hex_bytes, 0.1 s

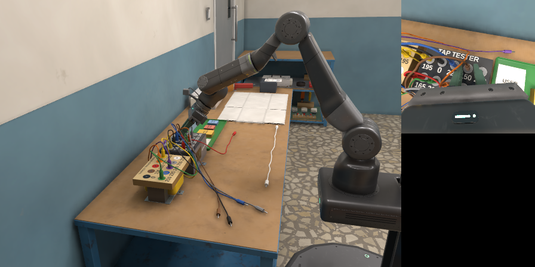R -92 511 1275, -63 77 -4, -5 1 100, 26. Base. Camera 628, -1 38 93, 100 3 0

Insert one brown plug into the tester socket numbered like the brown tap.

80B8027CD7FB8087F6C34800800800
